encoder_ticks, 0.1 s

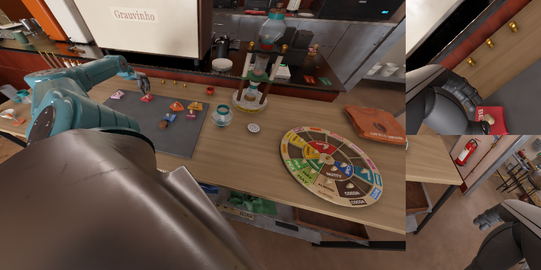R joints -6 49 49 139 56 -108 27, 328 -459 203, 0 0 -100, 94 -34 0, 96, tips 15 -12 123, 21 106 124, 4 106 125. L joints 130 107 -130 59 88 -42 -3, 279 804 67, 0 -1 -100, -74 -68 0, 26, tips 15 -26 124, 24 -67 126, 7 -67 125. Torso joints 313. Base. Head 52 52. Camera 113 59 522, 39 49 -78, 78 -62 0
1985,2603,2606,3633,2680,815,2361,96,15,-12,123,21,106,124,4,106,125,3530,3268,570,2720,3051,1572,2016,26,15,-26,124,24,-67,126,7,-67,125,313,0,0,2048,2636,2635

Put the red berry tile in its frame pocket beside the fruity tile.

1984,2603,2606,3633,2680,815,2361,96,15,-12,123,21,106,124,4,106,125,3539,3262,533,2708,3066,1598,2014,26,15,-26,124,24,-67,126,7,-67,125,313,0,0,2048,2636,2635
